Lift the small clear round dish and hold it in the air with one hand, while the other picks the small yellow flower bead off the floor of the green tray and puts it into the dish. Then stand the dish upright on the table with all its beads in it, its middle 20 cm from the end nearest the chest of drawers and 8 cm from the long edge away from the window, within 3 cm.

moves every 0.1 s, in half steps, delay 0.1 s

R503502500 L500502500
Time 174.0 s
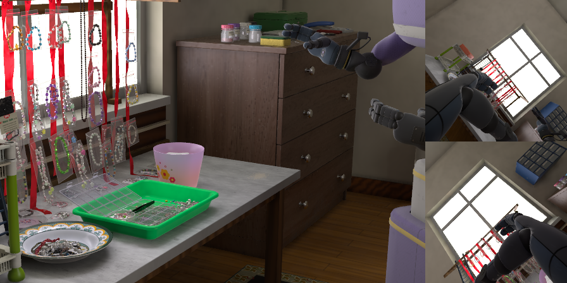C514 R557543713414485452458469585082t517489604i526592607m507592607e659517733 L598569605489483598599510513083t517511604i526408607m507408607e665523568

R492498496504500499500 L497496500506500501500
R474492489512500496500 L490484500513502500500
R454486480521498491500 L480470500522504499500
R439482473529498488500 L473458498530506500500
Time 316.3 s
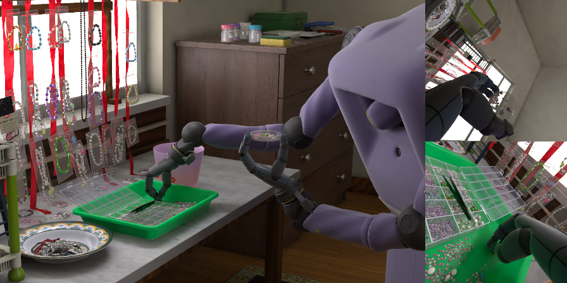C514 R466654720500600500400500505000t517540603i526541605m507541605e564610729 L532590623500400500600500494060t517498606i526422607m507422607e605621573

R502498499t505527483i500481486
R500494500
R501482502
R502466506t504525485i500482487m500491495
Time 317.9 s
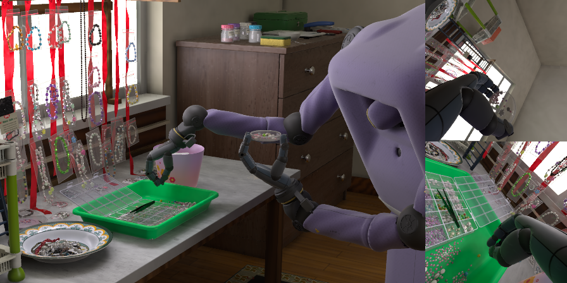C514 R467643723500600501400500505000t517534603i526544606m507544606e564608733 L532590623500400500600500494060t517498606i526422607m507422607e605621572

Rt499501500
hold
Rm500499500
Ri500498499
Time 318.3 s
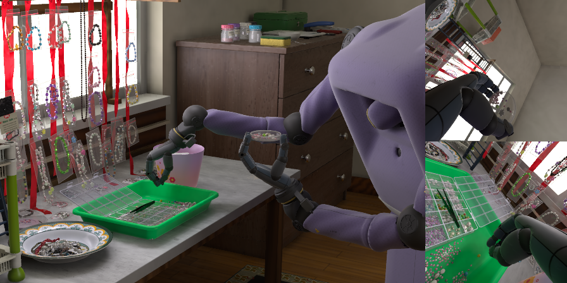C514 R467643723500600501400500505000t516535604i526544607m507544607e564608733 L532590623500400500600500494060t517498606i526422607m507422607e605621572

hold
Rt499501500
Rt499502500
hold
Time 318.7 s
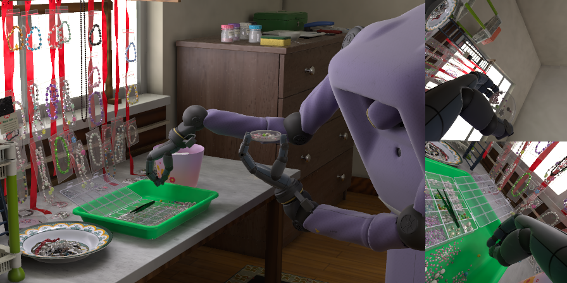C514 R467643723500600501400500505000t516534604i526543607m507543607e564608733 L532590623500400500600500494060t517498606i526422607m507422607e605621572

Ri500498499
hold
hold
hold
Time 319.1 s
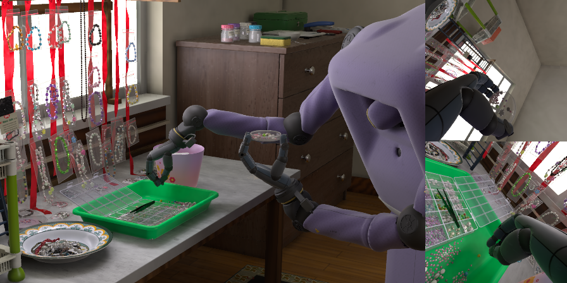C514 R467643723500600501400500505000t516535604i526544607m507544607e564608733 L532590623500400500600500494060t517498606i526422607m507422607e605621572

Ri500497499
hold
hold
hold
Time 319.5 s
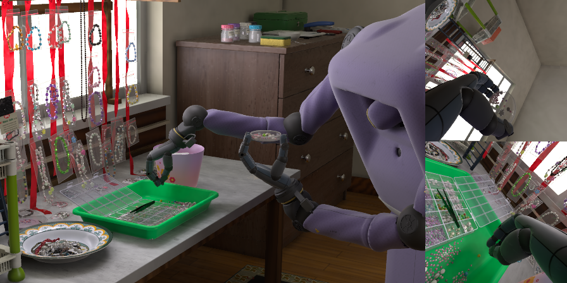C514 R467643723500600501400500505000t516535604i526543607m507543607e564608733 L532590623500400500600500494060t517498606i526422607m507422607e605621572

hold
hold
hold
hold
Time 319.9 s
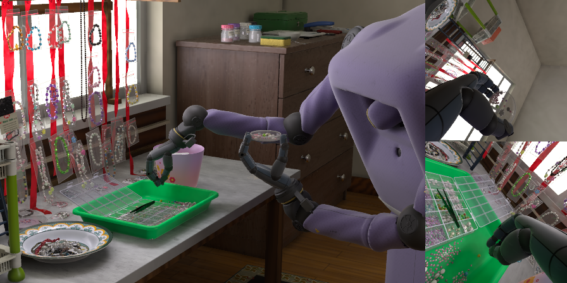C514 R467643723500600501400500505000t516535604i526543607m507543607e564608733 L532590623500400500600500494060t517498606i526422607m507422607e605621572

hold
hold
hold
Rt499499500i500500499m500502500
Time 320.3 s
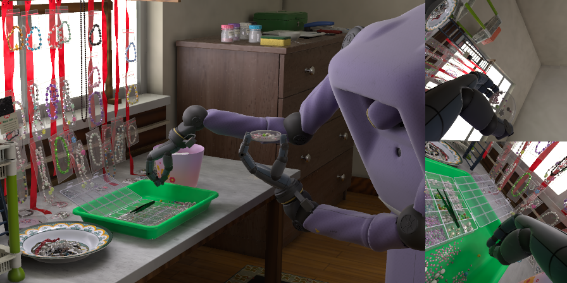C514 R467643723500600501400500505000t516535604i526543607m507543607e564608733 L532590623500400500600500494060t517498606i526422607m507422607e605621572

Rt499495500i500505499m500507500
Rt499492501i500509500m500510501
Ri500508500m500509500
hold
